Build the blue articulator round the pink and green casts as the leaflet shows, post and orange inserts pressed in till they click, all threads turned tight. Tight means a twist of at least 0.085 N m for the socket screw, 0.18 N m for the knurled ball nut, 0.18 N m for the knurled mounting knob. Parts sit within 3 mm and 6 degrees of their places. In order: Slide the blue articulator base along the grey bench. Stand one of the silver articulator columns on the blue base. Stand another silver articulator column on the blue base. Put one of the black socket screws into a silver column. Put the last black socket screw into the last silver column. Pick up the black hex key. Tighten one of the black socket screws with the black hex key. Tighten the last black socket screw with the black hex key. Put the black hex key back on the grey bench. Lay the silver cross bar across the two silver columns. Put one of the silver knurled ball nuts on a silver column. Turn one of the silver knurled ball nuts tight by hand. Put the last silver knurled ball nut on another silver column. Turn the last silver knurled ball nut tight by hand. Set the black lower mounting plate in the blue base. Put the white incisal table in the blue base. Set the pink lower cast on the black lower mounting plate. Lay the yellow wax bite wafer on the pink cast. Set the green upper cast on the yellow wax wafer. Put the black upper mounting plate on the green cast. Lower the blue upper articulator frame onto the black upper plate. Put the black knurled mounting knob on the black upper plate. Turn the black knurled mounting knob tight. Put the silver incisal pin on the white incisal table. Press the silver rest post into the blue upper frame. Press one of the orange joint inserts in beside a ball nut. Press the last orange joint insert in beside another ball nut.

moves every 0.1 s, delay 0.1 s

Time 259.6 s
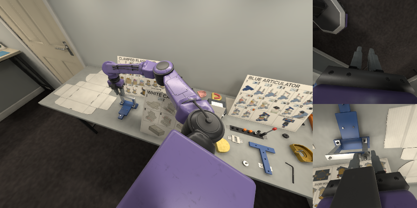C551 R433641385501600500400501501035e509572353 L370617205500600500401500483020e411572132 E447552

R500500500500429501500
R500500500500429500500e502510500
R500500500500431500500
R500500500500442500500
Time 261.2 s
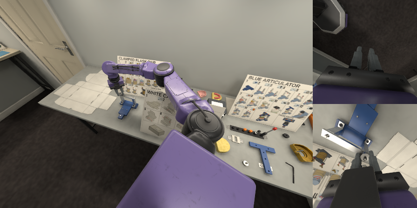C551 R432641385500600500402500478024e509572353 L370616205500600500401500483020e411572132 E447552

R500500500500571500500
R500500500500571500500
R501500500500571500500e498493500
R501500500500571500500
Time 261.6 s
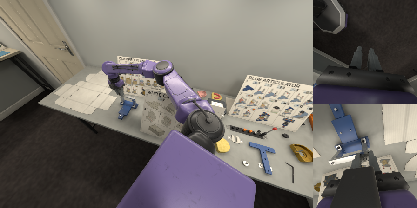C551 R432641385500600500418500557024e508570353 L370617205500600500401500483020e411572132 E447552

R501500500500571500500
R501500500500571500500
R501500500500571500500e497493499
R501500500500571500500
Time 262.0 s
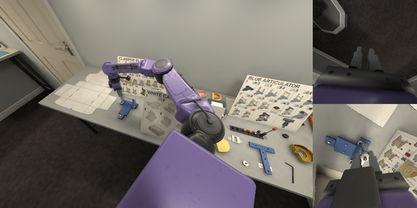C551 R432641385500600500487500599024e507567352 L370617205500600500401500483020e411572132 E447552

R501500499500571500500
R501500499500570500500
R501500499499570500500e495492498
R501500499499571500500
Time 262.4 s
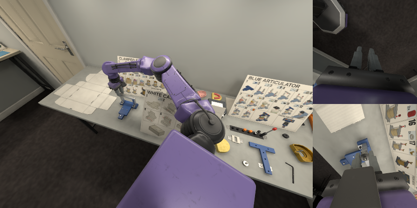C551 R432641385500600500564500577024e506563351 L370617205500600500401500483020e411572132 E447552

R501500499499571500500
R501500499499571500500e493491497
R500500499500571500500
R500500499500571500500e494491496
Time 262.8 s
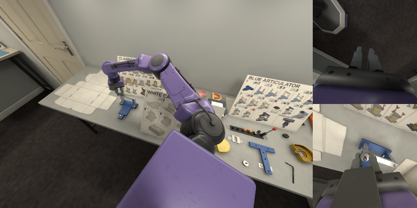C551 R432641385500600500600500505024e504560350 L370617205500600500401500483020e411572132 E447552

R500500499500569500500
R500500499500559500500
R500500499500545500500
R500500499500527500500
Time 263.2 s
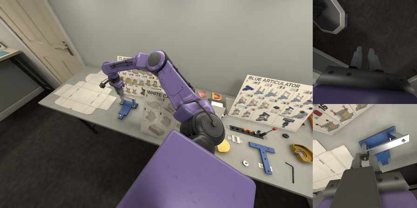C551 R432641385500600500575500434024e502557349 L370617205500600500401500483020e411572132 E447552

hold
hold
hold
hold
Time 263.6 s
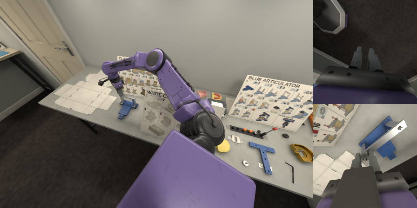C551 R432641385500600500563500422024e502556348 L370617205500600500401500483020e411572132 E447552

R500500499500489500511e503505503
R500500499500476500500
R500500500500457500500
R500500500500443500500
R500500500500433500500e506511505
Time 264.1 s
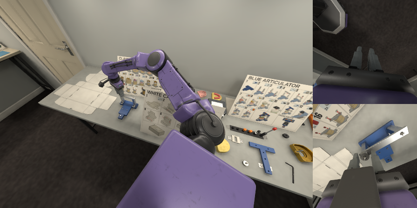C551 R433641385500600500579500438035e503558349 L370617205500600500401500483020e411572132 E447552

R500500500500430500500
R501500500500429500500
R501499501500429500500e506510504
R500500500500429500500
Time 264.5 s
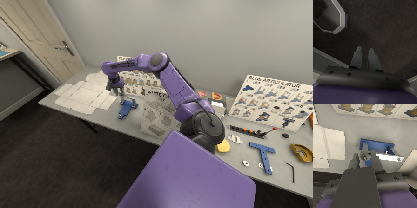C551 R432641385500600500599500513035e505561351 L370617205500600500401500483020e411572132 E447552

R500500500500429500500
R500500500500429500500e504511503
R500500500500429500500
R500500500500430500500
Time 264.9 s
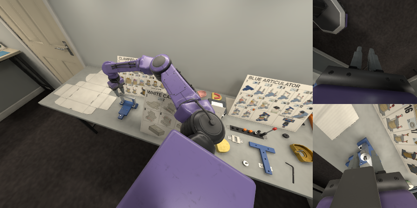C551 R432641385500600500549500587035e507565352 L370617205500600500401500483020e411572132 E447552

R500500501500430500500e503509501
R500500500500429500500
R501500500501429500500e503511503
R500500500500429500500
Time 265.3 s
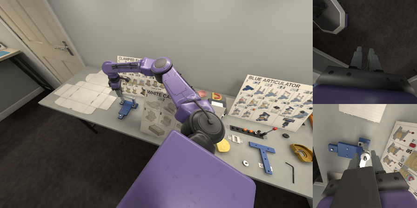C551 R432641385500600499469501595035e507568353 L370617205500600500401500483020e411572132 E447552

R500500500500429500500
R500500500500429500500e503509501
R500500500500429501500
R501500500500429501500
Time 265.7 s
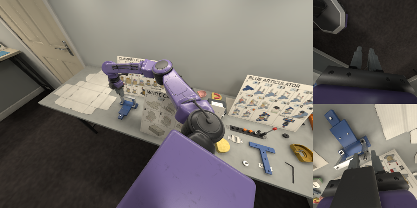C551 R432641385501600499414501550035e508570353 L370617205500600500401500483020e411572132 E447552

R500500500500430501500e503509500
R500500500500429500500
R500500500501429500500
R500500500501429500500e503509500
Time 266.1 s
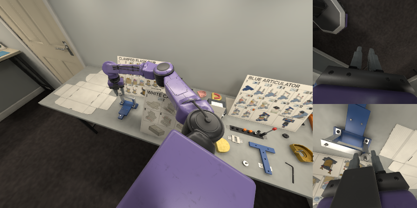C551 R432642385500600499408500461035e509574353 L370617205500600500401500483020e411572132 E447552

R500500500500431500500
R500500500500442500500
R500500500500455500500
R500501500500473500500
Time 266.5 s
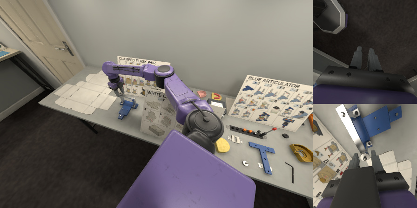C551 R432641385500600500460500408035e509576353 L370617205500600500401500483020e411572132 E447552

R501500500500489500465
R500500500500507500500
R500499500500523500500
R500499500500542500500e499498500
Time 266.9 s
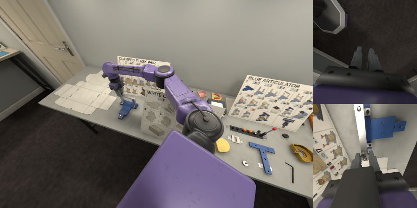C551 R433642385500600500471500404024e509576353 L370617205500600500401500483020e411572132 E447552

R500500500500557500500
R500500500500567500500
R500500500500571500500e499493500
R500500500500571500500
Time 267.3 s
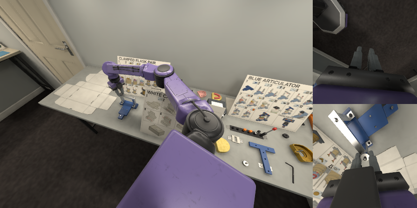C551 R432641385500600500426500433024e509575353 L370617205500600500401500483020e411572132 E447552

R500499500500571500500
R500500500500571500500e499493500
R500500500500571500500
R500500500500572500500
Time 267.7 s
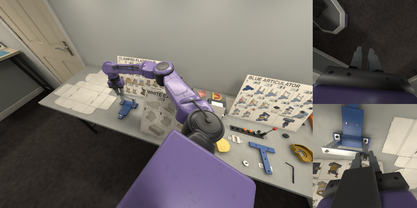C551 R432641385500600500402500520024e508571353 L370617205500600500401500483020e411572132 E447552

R501500500500571500500e498493500
R501500500500571500500
R501499500500571500500
R501499500500572500500e497491499
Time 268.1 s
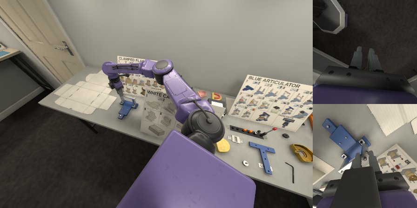C551 R432641385500600500448500586024e508568353 L370617205500600500401500483020e411572132 E447552

R501500500500572500500
R501500500500571500500
R501500499500569500500e496493499
R501499499500559500500
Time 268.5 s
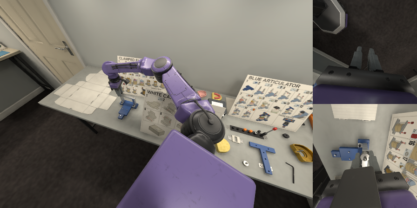C551 R432641385500600500529500596024e507565352 L370617205500600500401500483020e411572132 E447552

R501499499500545500500
R501499499500527500500
hold
hold
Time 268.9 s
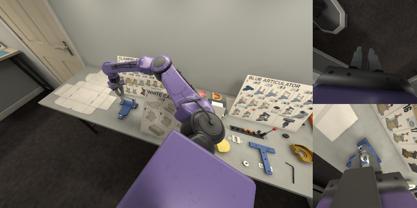C551 R433641385500600500572500570024e507564352 L370617205500600500401500483020e411572132 E447552

hold
hold
R500500499499508500500
R500500499499517500500
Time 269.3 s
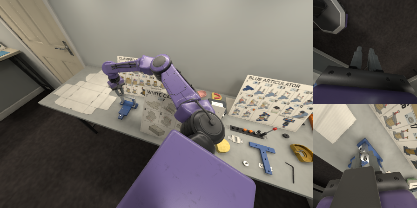C551 R433641385500600500574500567024e506564352 L370617205500600500401500483020e411572132 E447552

R501499499500524500500
R501499499500526500500
R501499499500527500500
R500499499500527500500e498500500
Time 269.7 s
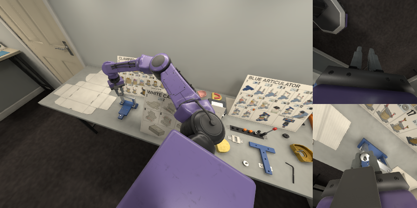C551 R433641385500600500590500543024e506562351 L370617204500600500401500483020e411572132 E447552

R500499499500527500500
R500499499500527500500
R500499499500527500500
R500499499500527500500
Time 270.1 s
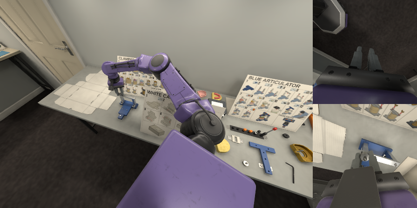C551 R432641385500600500599500512024e505561351 L370617204500600500401500483020e411572132 E447552

R500499499500527500500
R500500500500496500500
hold
hold
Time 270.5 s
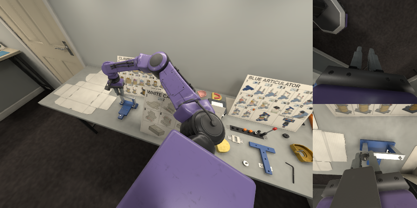C551 R432641385500600500600500504024e504561350 L370617205500600500401500483020e411572132 E447552

R500500500500495500500
hold
R500500500500500500500
R500499500500506500500
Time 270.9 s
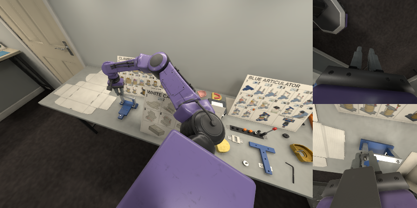C551 R432641385500600500600500508024e504561350 L370617205500600500401500483020e411572132 E447552

R500499499500510500500
R500499499500510500500
hold
hold
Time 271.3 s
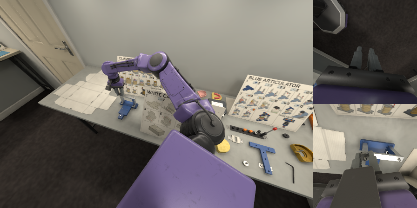C551 R432641385500600500600500499024e504560350 L370617204500600500401500483020e411572132 E447552

hold
R500499499500508501500e503502502
R500499499500515501500
R500499499500515500500
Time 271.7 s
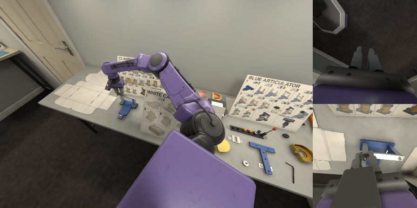C551 R432641385500600500600500495024e504560350 L370617204500600500401500483020e411572132 E447552

hold
hold
hold
R500499500500501500511
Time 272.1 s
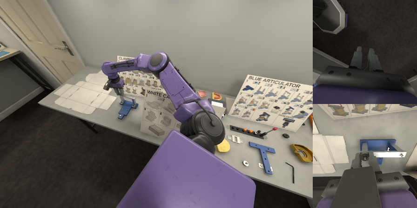C551 R432641385500600500599500485024e504560350 L370617204500600500401500483020e411572132 E447552

hold
hold
hold
hold
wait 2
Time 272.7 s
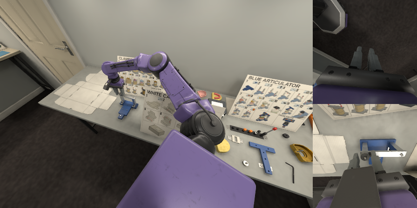C551 R432641385500600500599500484035e504560350 L370617205500600500401500483020e411572132 E447552

R500490499 L500492500500501500500
R501480499500499500500 L500482500500503500500
R505468498500498501500 L500467500500506500500
R513463496500495500500 L501456499500508500500
R525457491500491500500 L501447500500511500500
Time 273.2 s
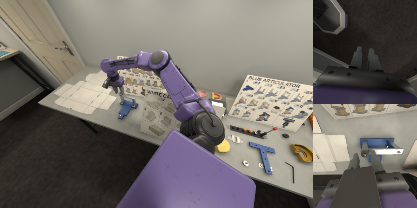C551 R433634385500600501599500486035e508555351 L370610205500600500401500487020e410570132 E447552

R537454487499486500500e548476507 L500443500500513500500
R547453484499482500500e561478506 L500444500500513500500
R551453482499479500500e564485504 L500449500500511500500
R553454482500478499500e563491501 L501459500500508500500
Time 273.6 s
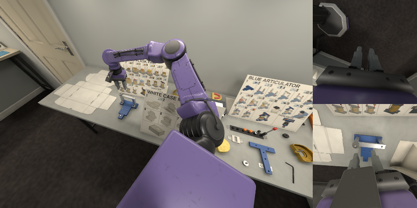C551 R445619381499600501600501502035e526547353 L370591204500600500400500502020e409561135 E447552

R552456481500477499500 L500471500500505500500
R552457481500476499500 L500484500e497494505
R552457481499476499500 Le498500502
R553457481499476498500
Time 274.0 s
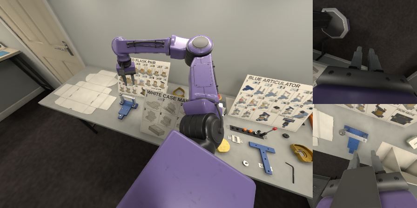C551 R460606376499600501597501525035e542547352 L370582205500600500400500507020e408558136 E447552

R553457481499478498500
R552458481499480498500
R549461483499483499500e535522492
R541468486499487499500e526522494
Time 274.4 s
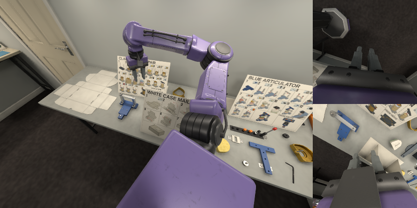C551 R480590369499600500586501551035e562553349 L370582205500600500400500507020e408558136 E447552

R530477490500491499500e515518497
R517487495e508509498
R507493498e502504500 L499500500
R502498499
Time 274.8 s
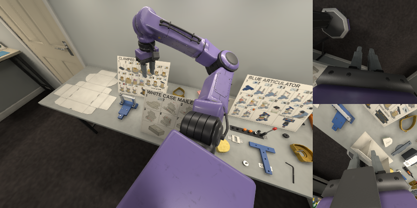C551 R490582365499600501580501560035e566558348 L370582205500600500400500507020e408558136 E447552

hold
hold
B499500499
B494500492
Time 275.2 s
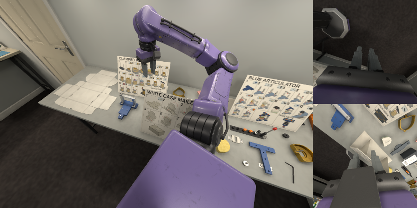C551 R490582365500600500580500560035e566558348 L370582204500600500400500507020e408558136 E447552

B483500478
L502499500 B470501460
R506499498 B459502445
R508498498 L506496499 B450503434
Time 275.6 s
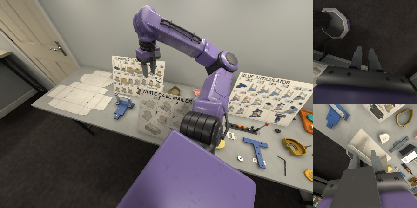C551 R491582365500600500580500559035e573558345 L371582205500600500400500507020e409558137 E447552

L504498500500501500500 B444504428
R502499499 B441504424
L499501499 B442504424
B445504429
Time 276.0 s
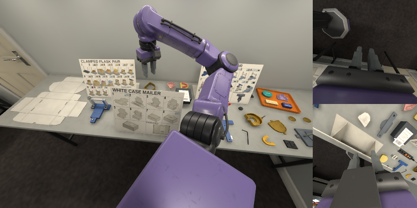C551 R490582365499600500580500560035e571559344 L370582205500600500400500508020e407558137 E447552

B451503437
B460502450
R497500500 L498501500 B472501465
L496502499 B485501480
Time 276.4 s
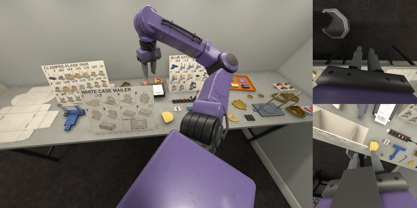C551 R490582365499600500580501560035e567559347 L370581205500600500400500508020e406558137 E447552

R493501501 B496500491
L495502500 B502500491
B505500481
B506500469
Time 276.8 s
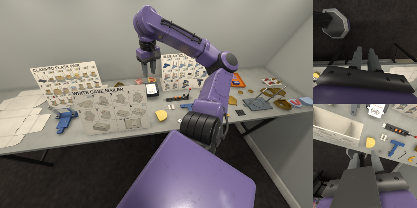C551 R490582365500600500580500560035e568558348 L370582205500600500400500508020e407558138 E447552

L503498501 B508500459
R503500501 B509500450
L500500502 B511500442
B513500435
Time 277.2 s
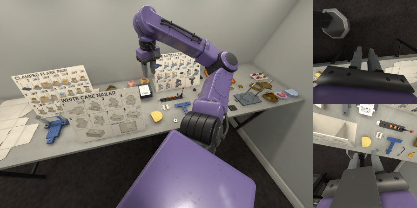C551 R490582365500600500580500560035e568559347 L370581205500600500400500508020e405558139 E447552

R500500500 B515499428
R501500501 B516499422
L501499502 B516499417
B516499415
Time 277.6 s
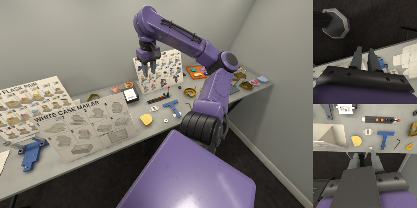C551 R491582365500600500580500560035e570559347 L370582205500600500400500508020e405558140 E447552

R501500500 B517499411
B518499410
B518499410
B517499411
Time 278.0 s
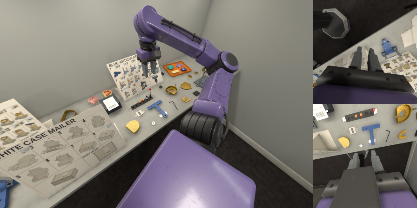C551 R491582365500600500580500560035e569559347 L370582205500600500400500508020e404557141 E447552

R501500500 B517499414
B516499418
B515499423
B514499428
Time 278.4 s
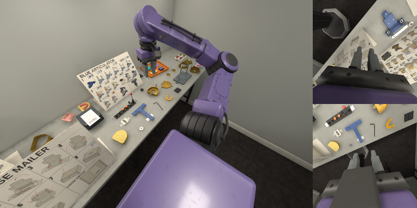C551 R491582365500600500580500560035e569559346 L370582205500600500400500508020e405557140 E447552

B513499436
L500500499 B511499444
R499500500 B509500454
L501500498 B507500464
